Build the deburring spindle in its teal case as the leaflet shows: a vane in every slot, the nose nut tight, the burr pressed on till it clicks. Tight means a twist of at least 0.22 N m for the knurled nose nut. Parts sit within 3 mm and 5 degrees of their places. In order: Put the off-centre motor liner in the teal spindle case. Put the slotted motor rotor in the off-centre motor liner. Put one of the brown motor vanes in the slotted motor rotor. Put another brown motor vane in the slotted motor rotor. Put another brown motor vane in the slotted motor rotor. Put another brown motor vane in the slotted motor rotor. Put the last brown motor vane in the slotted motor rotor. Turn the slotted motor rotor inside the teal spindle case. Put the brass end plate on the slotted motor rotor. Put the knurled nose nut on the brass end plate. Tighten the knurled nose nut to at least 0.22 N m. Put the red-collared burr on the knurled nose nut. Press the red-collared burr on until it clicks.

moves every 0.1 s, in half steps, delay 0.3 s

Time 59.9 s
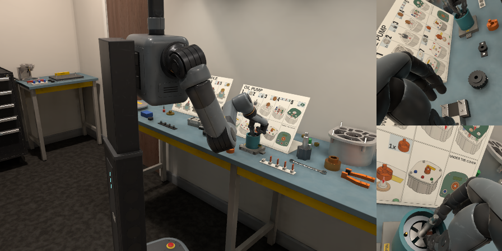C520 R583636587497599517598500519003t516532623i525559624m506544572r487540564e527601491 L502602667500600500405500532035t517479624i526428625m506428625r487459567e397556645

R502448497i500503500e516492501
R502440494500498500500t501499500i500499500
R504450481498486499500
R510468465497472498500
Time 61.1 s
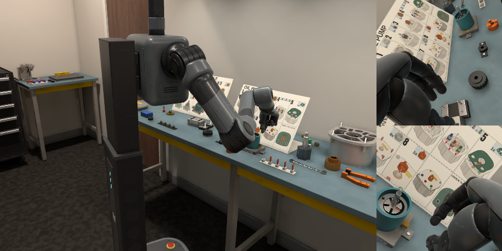C520 R588621567495600508563497578005t517531623i525562625m506544575r487540567e536588466 L502602667500600500405500533035t517479624i526428625m506428625r487459567e397556645

R518538447503426492500
R513550458505432493500
R507552473505446496500
R505546486504464498500
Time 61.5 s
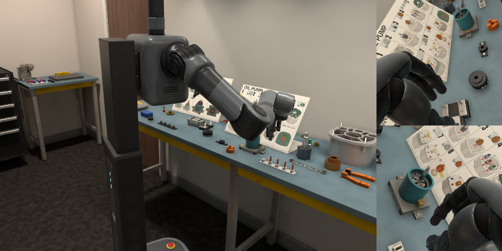C520 R592625555498600506509495599005t517531623i525562625m506544575r487540567e543572455 L502602667500600500405500532035t517479624i526428625m506428625r487459567e397556645

R502540494500482500500
R501532498498494499500
R498518499
hold
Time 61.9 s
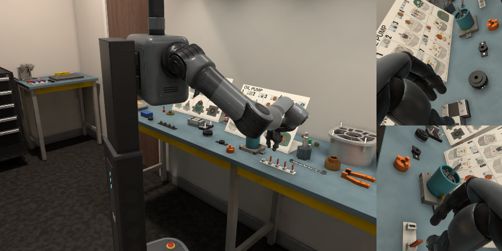C520 R593635550498600508475491596005t517531623i525562625m506544575r487540567e546572458 L502602667500600500405500532035t517479624i526428625m506428625r487459567e397556645

R500500500
hold
hold
hold
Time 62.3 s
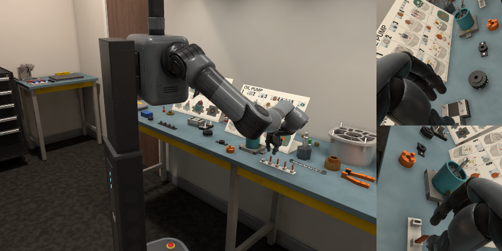C520 R593639549498600508473492596005t517531623i525562625m506544575r487540567e546574459 L502602667500600500405500532035t517479624i526428625m506428625r487459567e397555645

R502514504
R504528505
R504536505502500501500
R500532503
R499520502
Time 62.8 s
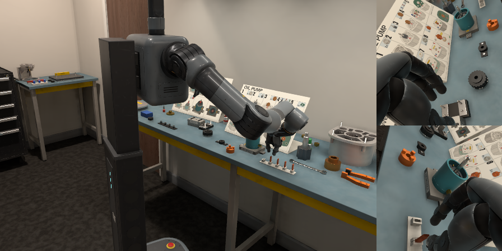C520 R594641550498600507473492596005t517531623i525562625m506544575r487540567e546574460 L502602667500600500405500532035t517479624i526428625m506428625r487459567e397555645

hold
hold
Rt500502500i500496500
Rt500504500i500494500
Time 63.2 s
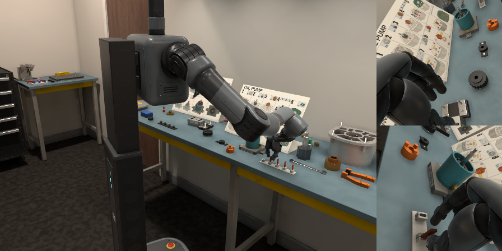C520 R594646551498600508474492596005t517531623i525562625m506544575r487540567e546577463 L502602667500600500405500532035t517479624i526428625m506428625r487459567e397555645

Rt500504500i500494499
Rt500504500i500493499
Rt500504500i500494500
Rt500504500
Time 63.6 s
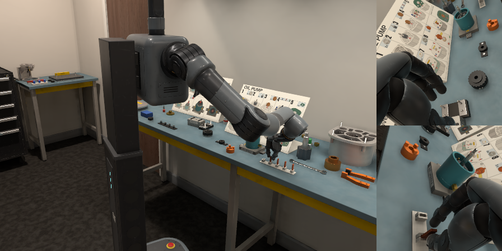C520 R594646551498600508474492596001t517533623i524557625m506544575r487540567e546577463 L502602667500600500405500532035t517479624i526428625m506428625r487459567e397555645

Rt500501500i500499499
Rt500504498i499495497m500500499r500501498
R500498500t501506498i500494497m500500497r500500497
R500486500t501509498r500500497
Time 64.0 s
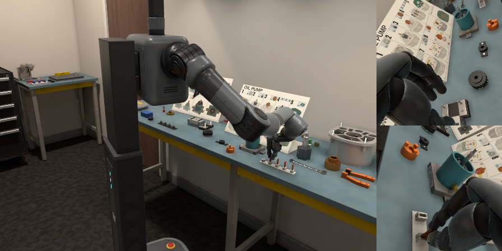C520 R594646551498600508474492596000t517537624i524553626m506544575r487540567e546577463 L502602667500600500405500532035t517479624i526428625m506428625r487459567e397555645

R500472500t502511498i500495498m500500497r500500497
R501466498t502510498m500500497r500500497
R498468499m500500497r500500497
R500480500
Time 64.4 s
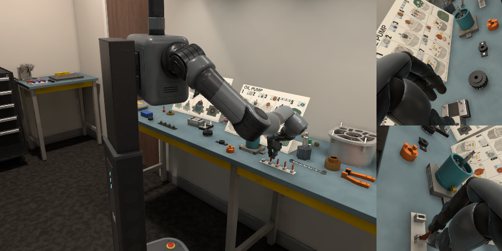C520 R594644551498600508474492596000t516535624i524549624m506544572r487540564e546576462 L502602667500600500405500532035t517479624i526428625m506428625r487459567e397556645

Rm500500497r500501497
R500500500499500502500
R500500500
Rt503510497m500501498r500501499
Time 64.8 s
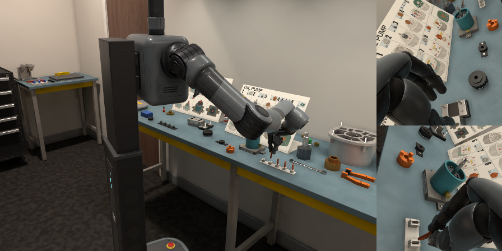C520 R594639551498600508474492596000t516536624i524549624m506544569r487540561e546574460 L502602667500600500405500532035t517479624i526428625m506428625r487459567e397555645

R500498500
R500486500500502500500
R500470503498504499500
R498448513496508502500
R497428529495512504500
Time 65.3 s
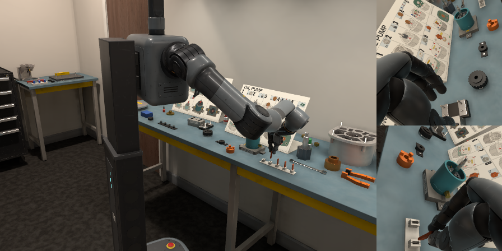C520 R594639551497600508474492596000t516536624i524549624m506545566r487542558e546574461 L502602667500600500405500532035t517479624i526428625m506428625r487459567e397555645

R496428551492518504500
R493442573489520505500
R492460599488524506500
R492478616490528508500
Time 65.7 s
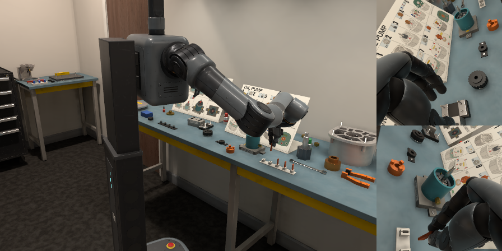C520 R594628554497600506479494598000t516536624i524549624m506545565r487542558e548571460 L502602667500600500405500532035t517479624i526428625m506428625r487459567e397555645

R490492622490528508500
R488502618490526508500
R484518596494520505500
R479532568496514502500
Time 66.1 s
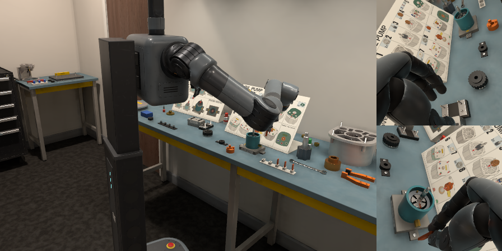C520 R592619573492600498497501600000t516536624i524549624m506545565r487542558e555571473 L502602667500600500405500532035t517479624i526428625m506428625r487459567e397555645

R482536533t504510497
R487532505500502500500
R493520495
R498508496
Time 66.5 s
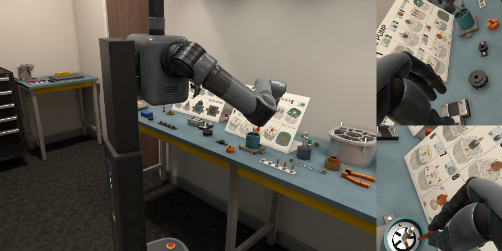C520 R588622594487599494512508599000t516536624i524549624m506545565r487542558e558574491 L502602667500600500405500532035t517479624i526428625m506428625r487459567e397555645

hold
R500500500
R500500500
R501504498503500500500
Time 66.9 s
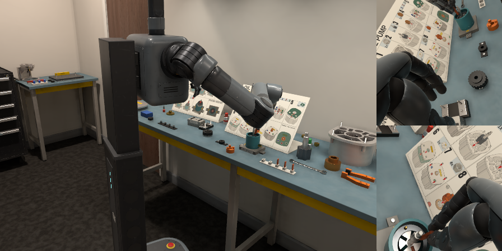C520 R587627595487599494513508599000t516536624i524549624m506545565r487542558e557576492 L502602667500600500405500532035t517479624i526428625m506428625r487459567e397555645

R501508498506500499500
R500510497506500499500
R500512497504500498500
R501512498
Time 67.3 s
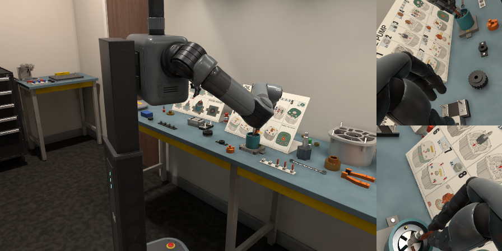C520 R587627595487599494513507599000t516536624i524549624m506545565r487542558e556577491 L502602667500600500405500532035t517479624i526428625m506428625r487459567e397555645

R500510500
R500508500
R502506501
R502504501
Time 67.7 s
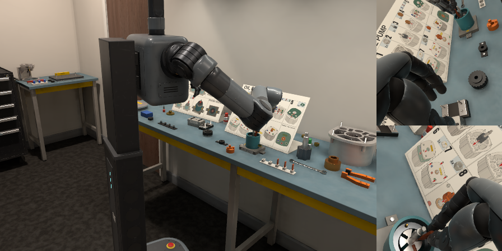C520 R587630594488599497513504599000t516536624i524549624m506545565r487542558e555578490 L502602667500600500405500532035t517479624i526428625m506428625r487459567e397556645

R500504500
R497506498
R492506497
R491506496
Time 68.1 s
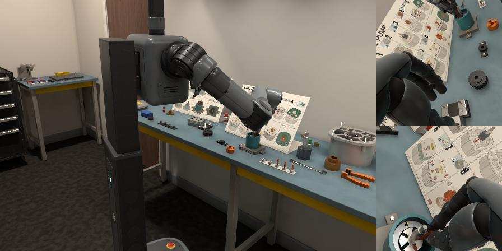C520 R587631594488599497513504599000t516536624i524549624m506545565r487542558e555578490 L502602667500600500405500532035t517479624i526428625m506428625r487459567e397556645

R493506495
R497506498
R498508499
R498510499
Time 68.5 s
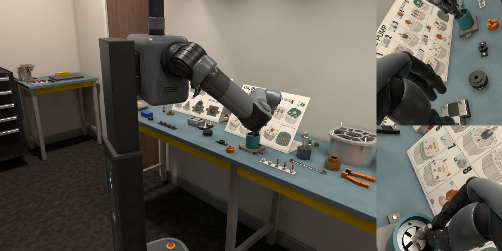C520 R586632594488599497513504599000t516536624i524549624m506545565r487542558e554579490 L502602667500600500405500532035t517479624i526428625m506428625r487459567e397556645

R498512499
R498508499
hold
hold
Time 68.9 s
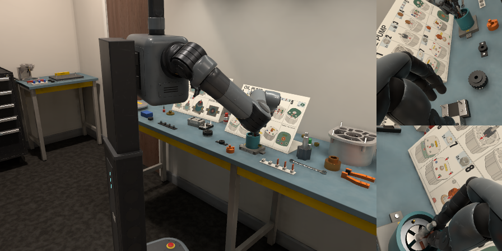C520 R585634594488599497513504599000t516536624i524549624m506545565r487542558e554580489 L502602667500600500405500532035t517479624i526428625m506428625r487459567e397556645

Rt502507498i500497499
Rt501502500i500499500
Rt500499500i500501500
Rt500499500i500501500
Rt500498500i500502501
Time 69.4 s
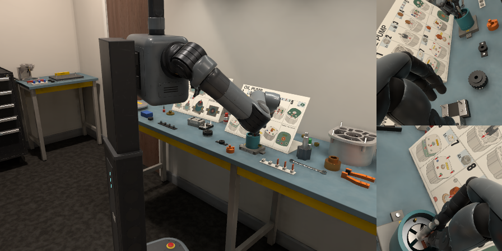C520 R585635594488599497513504599000t516536624i524550625m506545565r487542558e554580489 L502602667500600500405500532035t517479624i526428625m506428625r487459567e397555645

Rt500498500i500504501
Rt501495499i501510501m500500502r500499502
Rt501494499i501518501m500499505r500499505
Rt501497500i501512499m500500506r500499505
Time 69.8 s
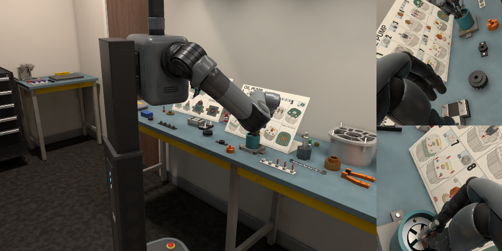C520 R585635594488599497513504599000t515533624i524550625m506545565r487542558e554580489 L502602667500600500405500532035t517479624i526428625m506428625r487459567e397556645

Rt501500500i501507499m500500506r500499505
Rt500503500m500500505r500499504
R502502504t500503500i500505502
hold
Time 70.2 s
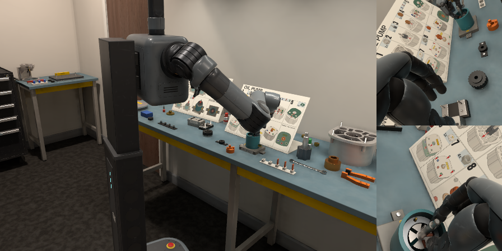C520 R585635593488599497513504599006t516528624i525558624m506544570r487541562e554580489 L502602667500600500405500533035t517479624i526428625m506428625r487459567e397555645

Ri500507502
R502500501i501508502
R502488501i501509502
R502470504
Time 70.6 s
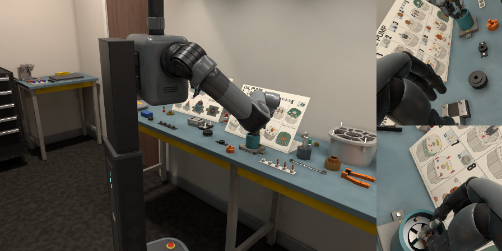C520 R585635593488599497513504599003t517531624i525558624m506544575r487540566e554580489 L502602667500600500405500533035t517479624i526428625m506428625r487459567e397555645

R503446502
R504434491501498498500i500501501
R509446460501494498500i500496500
R520466426504488498500i499495499
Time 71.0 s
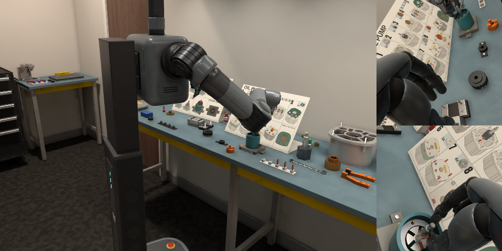C520 R585631593488599497513504599007t517531624i525566626m506544575r487540566e554579489 L502602667500600500405500532035t517479624i526428625m506428625r487459567e397556645

R528486397506482495500
R535496380507476493500
R535506373507470493500
R534512378509470494500
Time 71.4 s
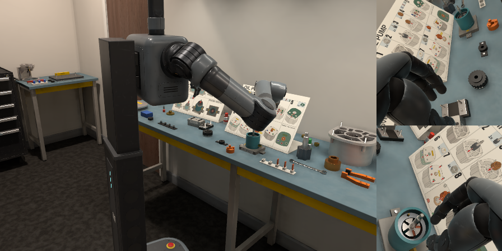C520 R588621583490600499507502600006t517531624i525563625m506544575r487540566e556575481 L502602667500600500405500532035t517479624i526428625m506428625r487459567e397556645

R531528390509472494500
R526544406508476496500
R520560433507482497500
R514570459504488498500
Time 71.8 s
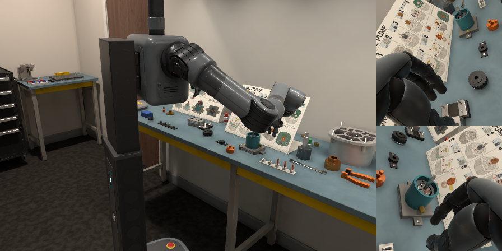C520 R596622557496600504486495599005t517531624i525562625m506544575r487540566e551570463 L502602667500600500405500533035t517479624i526428625m506428625r487459567e397556645

R506560480
R502542494500498500500
R498520499
R498506499
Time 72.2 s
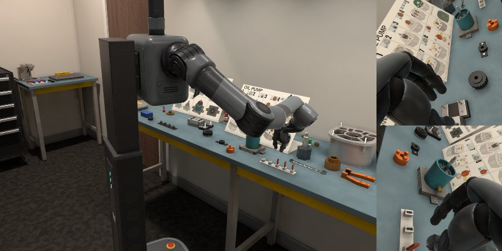C520 R600635544498600508474491596005t517531624i525562625m506544575r487540566e547571459 L502602667500600500405500532035t517479624i526428625m506428625r487459567e397556645

hold
hold
R501514498498498499500
R500528497
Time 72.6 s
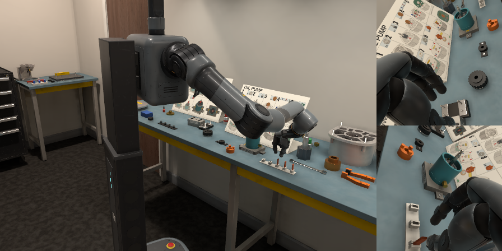C520 R600639544497600508474491596005t517531624i525562625m506544575r487540566e547573460 L502602667500600500405500532035t517479624i526428625m506428625r487459567e397556645

R498534499
R498532499
R498520499
R500506500
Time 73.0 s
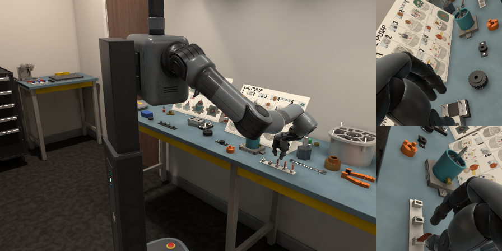C520 R600643543498600508473492596005t517531624i525562625m506544575r487540566e546574461 L502602667500600500405500532035t517479624i526428625m506428625r487459567e397556645

hold
Rt500503500i500497500
Rt500505500i499495500
Rt500505500
Rt500505500i499494500
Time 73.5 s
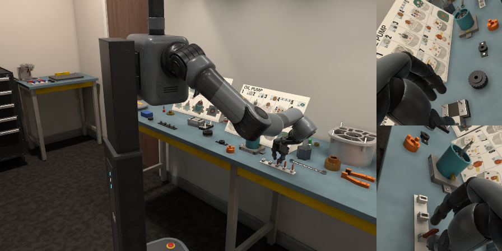C520 R599646543498600508473492596005t517531624i525562625m506544575r487540566e546576462 L502602667500600500405500532035t517479624i526428625m506428625r487459567e397555645

Rt500505500i499495500
Rt500505500i499494500
R500498500t501503499i500497499
R500486500t501506498i499493497m500500498r500501498e505488493
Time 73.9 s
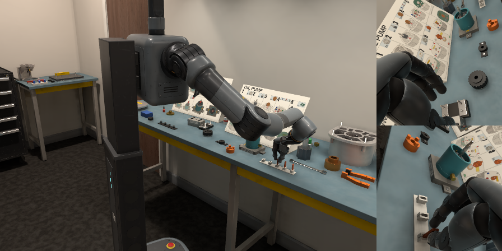C520 R600646543498600508473492596000t517537624i524557625m506544575r487540566e546576462 L502602667500600500405500532035t517479624i526428625m506428625r487459567e397555645

R500472500t501506497i499493496m500500497r500500497
R498466499t501512497i499492497m500500497
R498468499t502512497m500500497r500500497
R500480500t502510498m500500497r500500497
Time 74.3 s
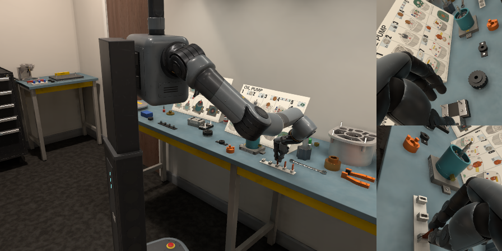C520 R600645543498600508473492596000t516538624i524552625m506544574r487540566e546575462 L502602667500600500405500532035t517479624i526428625m506428625r487459567e397555645

R500492500t503508498i499490497m500500497r500500497
hold
Rm500500497r500501498
R500498500
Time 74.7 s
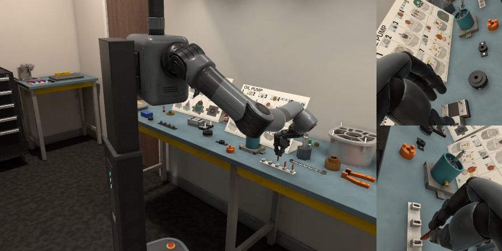C520 R599639543498600508473492596000t515541624i524554626m506544570r487540562e547572459 L502602667500600500405500532035t517479624i526428625m506428625r487459567e397555645

R500486500
R499470502503498500500t503509497m500500498r500501499
R493448510504496498500
R485430521507494497500
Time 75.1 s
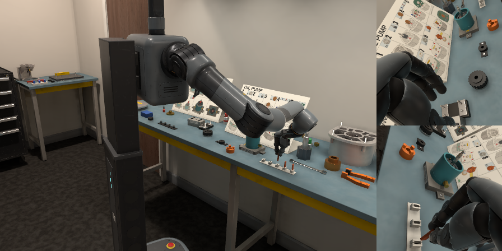C520 R599639543498600508473492596000t515540624i524553626m506544567r487541559e547572459 L502602667500600500405500532035t517479624i526428625m506428625r487459567e397555645

R477428540509494497500
R466440556512492496500
R455460578513490495500
R447478594516488494500
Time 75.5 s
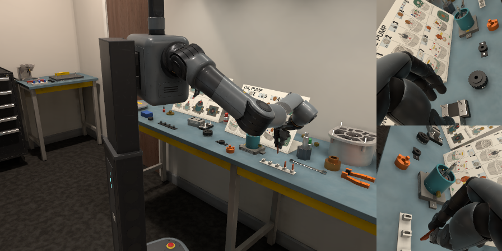C520 R598628546499599511470490595000t515540624i524552626m506544565r487542558e547569457 L502602667500600500405500532035t517479624i526428625m506428625r487459567e397555645

R440490604518488495500e508528537
R442500604517488497500e508530545
R455518593512492496500
R471534577509494497500t504510498
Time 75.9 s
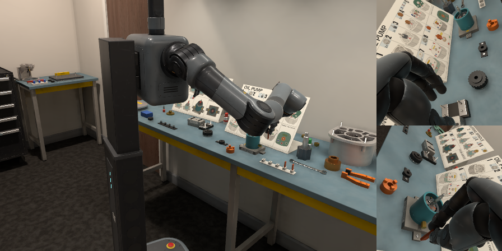C520 R589619562502598521463481591000t515540624i524552626m506544565r487542558e548572460 L502602667500600500405500532035t517479624i526428625m506428625r487459567e397555645

R488536548
R500530522
R503518507
R502506501
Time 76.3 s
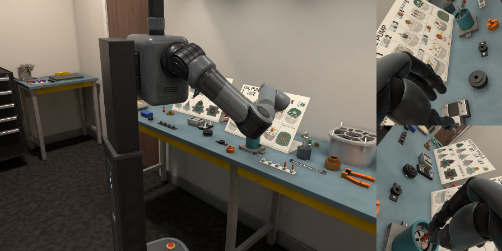C520 R579622582502596530457474586000t515539624i524552626m506544565r487542558e550578471 L502602667500600500405500532035t517479624i526428625m506428625r487459567e397556645

hold
hold
hold
R502504501501500498500
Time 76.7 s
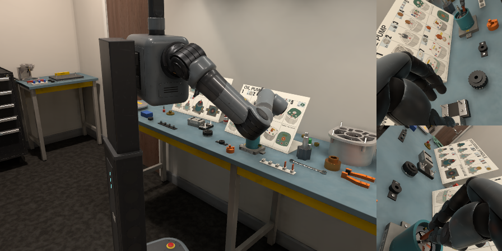C520 R579626585502595530456474586000t516540625i524553626m506544565r487542558e549580474 L502602667500600500405500532035t517479624i526428625m506428625r487459567e397556645

R500508503501502498500
R499510504
R501510506498502499500
R501510506500502497500
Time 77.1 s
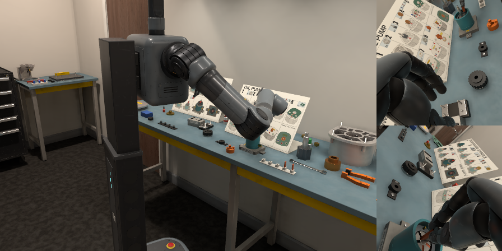C520 R579627586503595531456474586000t516540625i524553626m506544565r487542558e549580474 L502602667500600500405500532035t517479624i526428625m506428625r487459567e397556645

R502508504500502497500
R500508500t505510497
R498506499
R498506499
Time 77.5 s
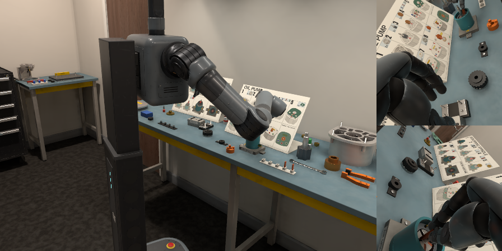C520 R579629587505595530457474587000t516540625i524553626m506544565r487542558e549581475 L502602667500600500405500532035t517479624i526428625m506428625r487459567e397556645

R500506500
R500506500
R500500500
R500502500
